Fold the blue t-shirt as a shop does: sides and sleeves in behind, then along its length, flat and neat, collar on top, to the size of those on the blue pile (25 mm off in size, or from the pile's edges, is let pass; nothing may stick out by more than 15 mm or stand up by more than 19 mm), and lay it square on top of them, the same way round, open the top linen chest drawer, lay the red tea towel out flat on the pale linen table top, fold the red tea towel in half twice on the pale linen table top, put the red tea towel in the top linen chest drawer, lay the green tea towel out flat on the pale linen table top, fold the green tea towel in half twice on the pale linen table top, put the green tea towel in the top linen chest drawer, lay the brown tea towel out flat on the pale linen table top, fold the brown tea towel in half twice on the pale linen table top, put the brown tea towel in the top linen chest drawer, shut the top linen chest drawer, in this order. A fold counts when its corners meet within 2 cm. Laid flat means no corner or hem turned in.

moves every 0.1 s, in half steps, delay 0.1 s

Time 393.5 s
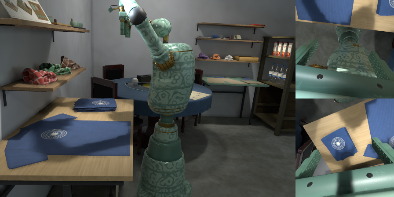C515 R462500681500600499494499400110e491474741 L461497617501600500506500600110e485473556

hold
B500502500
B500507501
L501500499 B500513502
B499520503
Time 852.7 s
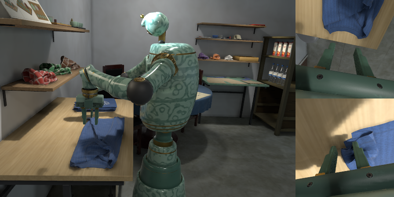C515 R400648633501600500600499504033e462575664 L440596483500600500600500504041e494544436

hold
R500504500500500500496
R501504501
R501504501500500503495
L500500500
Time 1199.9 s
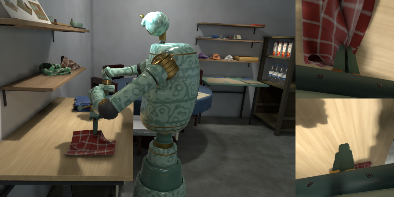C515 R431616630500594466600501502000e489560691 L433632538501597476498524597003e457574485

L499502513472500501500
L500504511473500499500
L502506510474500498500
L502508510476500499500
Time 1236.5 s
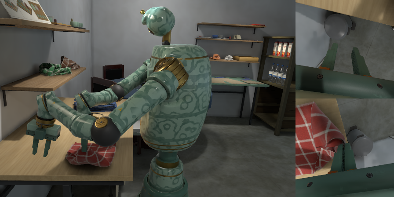C515 R436623467501599488502488401002e461574541 L399616445479598500598521502031e471570406

R499534477487500502500
R499532477486500500500
R501532479486500500500 L500498500
R502532480487500499500
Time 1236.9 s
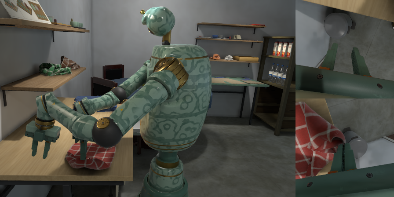C515 R436630462501598479502479402002e464577540 L399616444479598500598521502031e471570406

R502530483489500500500
R501520490
R500506497
hold
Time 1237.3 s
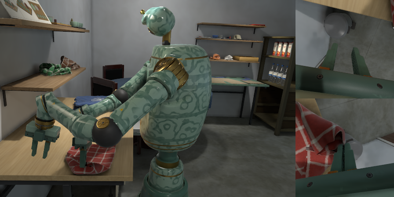C515 R436636459501596473502473404002e466579540 L399616444479598500598521502031e471570406

hold
hold
R500498500497500500510
R500498500497500500508
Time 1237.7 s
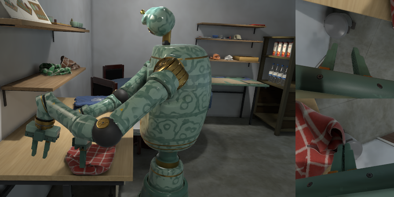C515 R436636459501596472502472404013e466579540 L399616444479598500598521502031e471570406

R501500501500500500500
hold
R501498501500500500510
hold
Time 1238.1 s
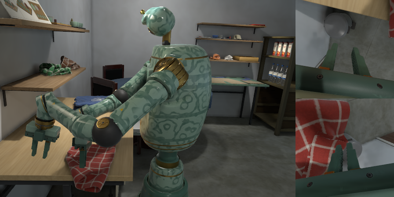C515 R436636459501596472502472404021e466579540 L399616444479598500598521502031e471570406

hold
hold
R501498501500500500510
hold
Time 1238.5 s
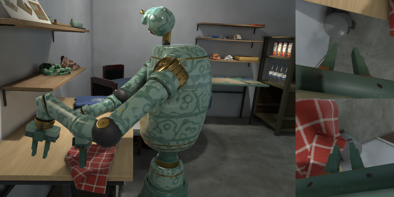C515 R436635459501596472502472404030e466579541 L399616444479598500598521502031e471570406

R500494503501500501500
R500478508507494501500
R502458513511488503500
R502438516511484503500
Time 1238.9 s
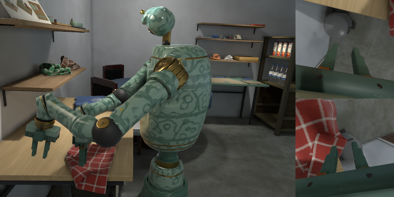C515 R436631461500597476507476403030e464577541 L399616444479598500598521502031e471570406

R501428520513484504500
R499432524513484504500
R501444525513482504496
R501462525510474501500
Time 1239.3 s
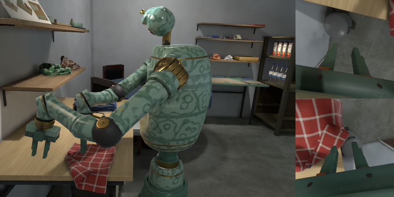C515 R436617465500599485519485403026e460572542 L399616444479598500598521502031e471570406

R502478524507468501497
R501484525506464503500
R501486525504464504497
R499488530503464503500
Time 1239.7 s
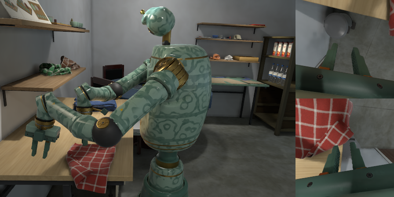C515 R436613471501599489543489410020e457571545 L399616444479598500598521502031e471570406

R499488530504462501496
R498488531506462503500
R499490533504464504497
R500492535503464503500
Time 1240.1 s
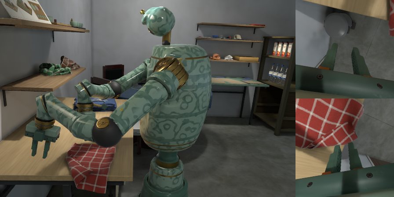C515 R436611477502600492566493425013e455570550 L399616444479598500598521502031e471570406

R498492534504464501497
R497492535506464503500
R497494538506464503500
R497494541503464503500
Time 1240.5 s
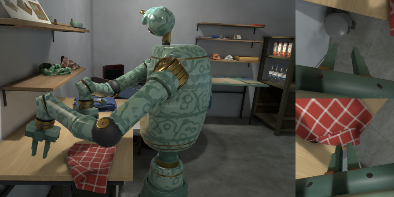C515 R435610485502600495584496445010e453570555 L399616444479598500598521502031e471570406

R497494541503464503496e497506530
R497496544506464503500e498506528
R497498544506464503495
R496498545506464503500
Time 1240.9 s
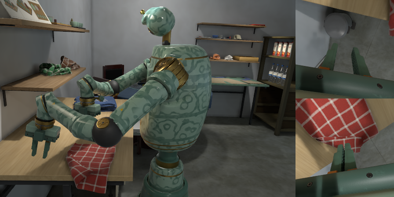C515 R434609494501600498595499470000e452571562 L399616444479598500598521502031e471570406

R495498543503468503500
R498500526501480501500
hold
hold
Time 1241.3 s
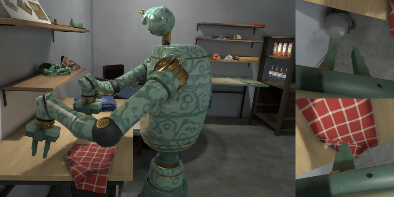C515 R433609500500600500599500485000e452572567 L399616444479598500598521502031e471570406

R500498500
R500502506500500500515
R501516520500496500500
R499528533500494500516
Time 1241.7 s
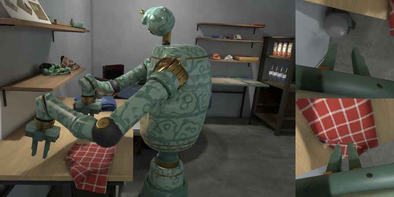C515 R433610501500600500599500486015e452573569 L399616444479598500598521502031e471570406

R500532538501492501500
R500534541501492501515e525534532
R500534541500492500500
R500536541500492500515
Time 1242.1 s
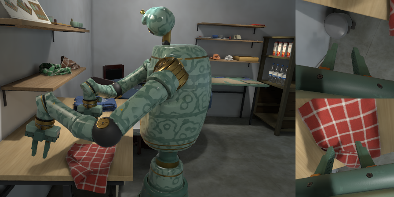C515 R433617509500600500600500492045e457579575 L399616444479598500598521502031e471570406

R500536541500492500500
R501534540500494500515
R500534538500494500500
R498534540501492501515
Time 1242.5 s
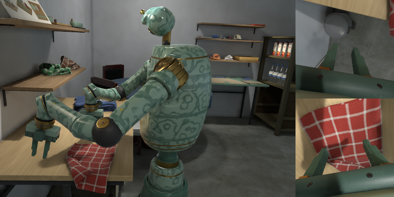C515 R433625518500600500600500497075e462584582 L399616444479598500598521502031e471570406

R500534541501492501500
R500530535500492500500e529520525
R501520523500496500500
hold
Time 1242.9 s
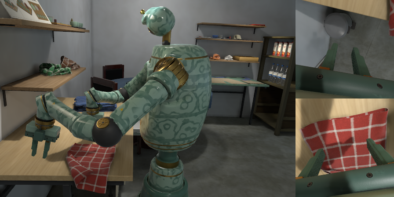C515 R433631525500600500600500502090e467588587 L399616444479598500598521502031e471569406

hold
hold
hold
R501534493
R502566486
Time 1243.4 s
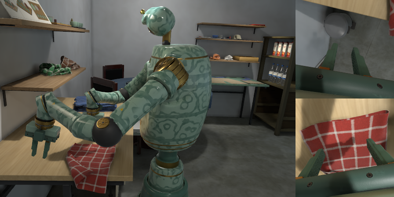C515 R433632525500600500600500502090e468589586 L399616444479598500598521502031e471569406

R504570487
R503556491499500501500
R501540496
R501528499
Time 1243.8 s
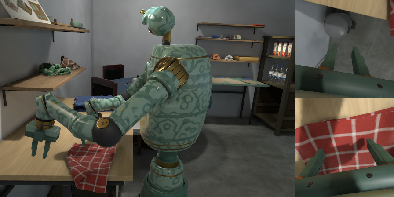C515 R433645523501600500600499502090e472593583 L399616444479598500598521502031e471569406

R500518500
R500512500
R500506500
hold
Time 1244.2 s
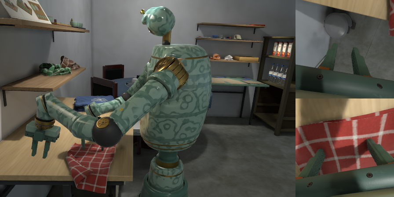C515 R433649523500600500600500502090e473593583 L399616444479598500598521502031e471569406

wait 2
R501504499
R502504483
R502504466
R503504456
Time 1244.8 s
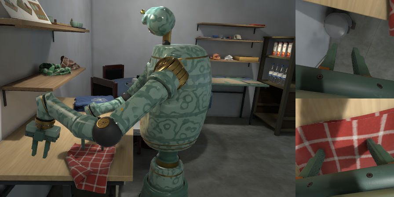C515 R433649521500600500600500502090e472593580 L399616444479598499598521502031e471569406

R502504455
R502504455
R502504455
R503504456
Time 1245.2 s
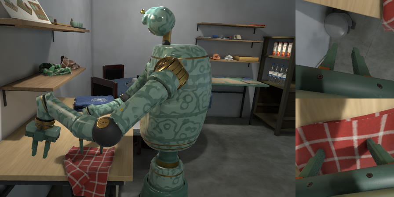C515 R433649511500600500600500502090e471593572 L399616444479598499598521502031e471569406

R503504456
R503504456
R502504455
R502504455
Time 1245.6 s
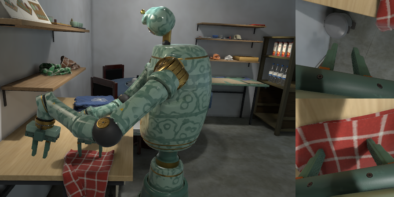C515 R434649502500600500600500502090e470591563 L399616444479598499598521502031e471569406

R502504455
R503504456
R503504456
R502504455
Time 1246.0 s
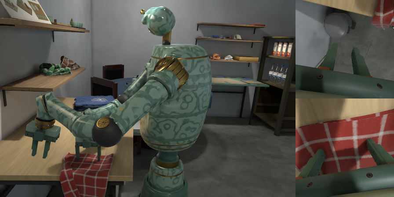C515 R434649493500600501600500502090e469589555 L399616444479598499598521502031e471569406

R502504455
R503504456
R503504459
R502504474
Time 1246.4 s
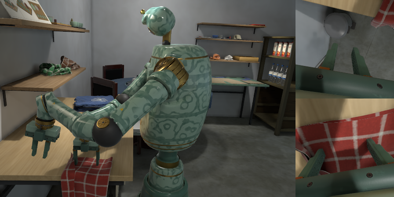C515 R434649484500600501600500502090e469585545 L399616444479598499598521502031e471569406

R501504490
hold
hold
hold
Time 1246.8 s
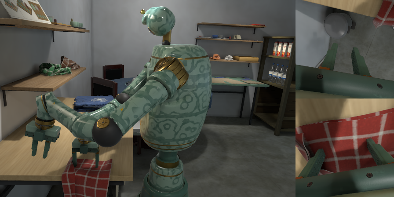C515 R434649482500600500600500502090e469585544 L399616444479598500598521502031e471569406

hold
hold
hold
hold
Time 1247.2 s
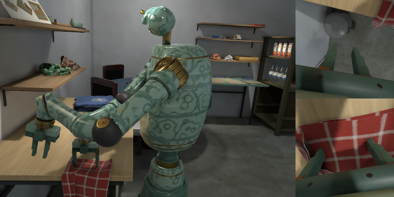C515 R434649482500600500600500502090e469585544 L399616444479598500598521502031e471569406

hold
hold
hold
hold
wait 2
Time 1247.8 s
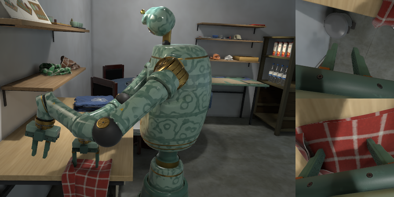C515 R434649482500600500600500502090e469585544 L399616444479598500598521502031e471569406

hold
hold
R501504520 L503500508
R500504538 L506500517500500497500
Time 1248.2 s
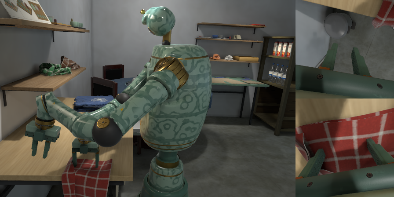C515 R434649483500600500600500502090e469586546 L400616444479598500598521502031e471570406

R498504551 L508498524
R499504554 L508498524
R500504552 L509500522
R500504550 L509500522500500497500
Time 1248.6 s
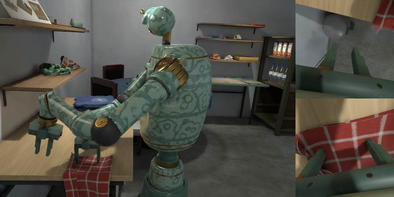C515 R434649493500600499600500502090e470590556 L401616449480598500598520502031e470570407

R498504551 L506500522
R500504552 L506500522
R499504554 L508500524
R498504551 L509498522
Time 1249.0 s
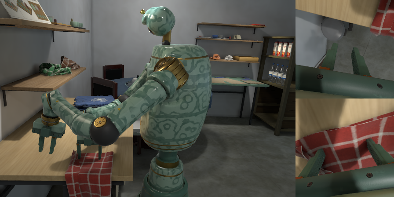C515 R434649503500600499600500502090e471592565 L403616454481598500598519502031e469570409

R498504551 L508498521500500497500
R500504552 L506500522
R500504552 L506500522
R498504551 L506498522
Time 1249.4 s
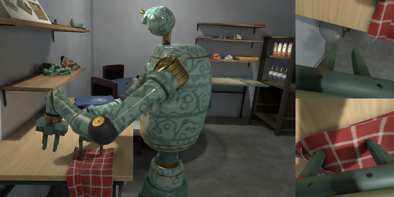C515 R433649513500600499600500502090e472594575 L404616458482598500598518502031e467571412

R498504551 L508498521500500497500
R500504552 L508500521
R501504551 L506500522
R501504551 L508498524
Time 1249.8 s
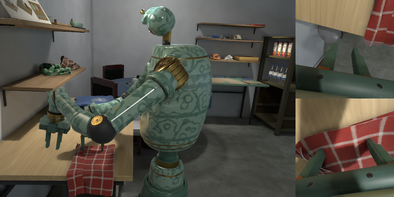C515 R433649523500600499600500502090e473594583 L405616463484599499599517502031e466571414

R498504551 L508498524501500499500
R498504551 L508500521500500497500
R500504552 L508500521
R500504552 L508500524
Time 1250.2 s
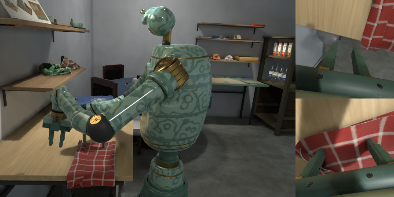C515 R433649533500600499600500502090e475593592 L407616468485599500599515502031e465571416

R500504552 L506500522
R500504552 L506500522500500497500
R500504550 L506498522
R500504547501500501500 L508498521
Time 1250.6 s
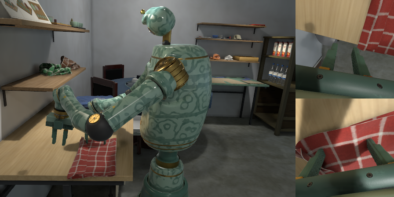C515 R433649543500600499600500502090e478592600 L408616472486599499599514502031e463571419

R499504533 L505500513
hold
hold
hold
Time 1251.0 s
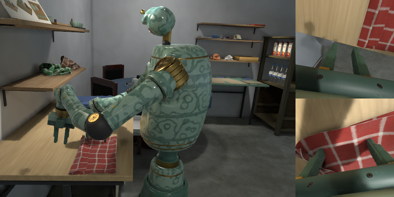C515 R433649547500600500600500502090e479591603 L409616474486599500599514503031e463571420

L501498501
R501498501501500501490 L503498500500502500495
R506470500 L511500497500506500500
R508440497500498500490 L522504494499510501495
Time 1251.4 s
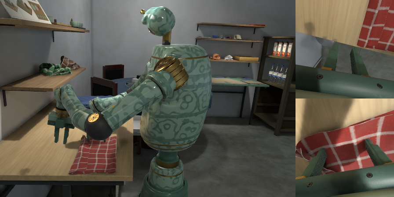C515 R433647547500600500600500502080e478590603 L410616474486599500599514501026e463571419

R510434490500498500490e485486507 L528506494499514501500
R512448484499502501486 L528508494497514500496
R513472471493510502500 L525510494497514500500e515514490
R515490461484518502488 L524514495497512500496
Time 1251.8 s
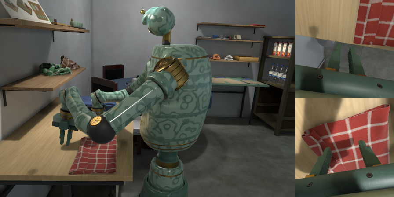C515 R435636543499600498600501499059e476589604 L415618472485599500598515491017e466573416

R520500447480522503500 L524516498499512501500
R525500433479524505488 L524516498497514503496
R528500421479524505500 L524520498497514503500
R528502416480522503489 L524522498497514500500
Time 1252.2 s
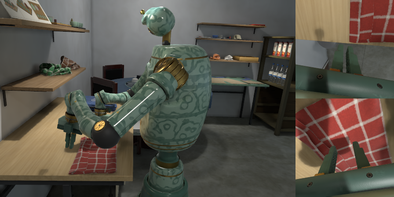C515 R440636530494599484598503482035e480593600 L420622472484599500597516481008e470576414

R526502414482522505500e526532450 L523522499497512500500
R526502412480524506488 L523524499499512501492
R525504416479524505500 L521524498499514501500
R523504420479522505488 L521526501499514501500
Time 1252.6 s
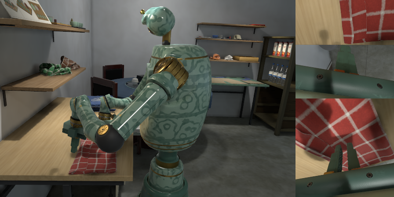C515 R445637511487595472594502465012e485600589 L425627472483599500594516471000e474579412

R518504432479522505500 L520532505497514503500
R513506446482522505500 L523540508497514503500
R510516457489514503500 L523546514497516503500
R510524466 L520550514497516503500
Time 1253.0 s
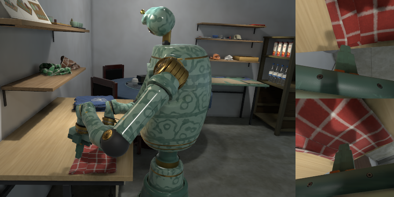C515 R449639499480591463588500452000e491604582 L429635473481598500590517461000e478582412

R506528476 L516550512497514503500
R504530484 L510544510497514503500
R503526491 L506534506
R503520497 L503524503499504501500
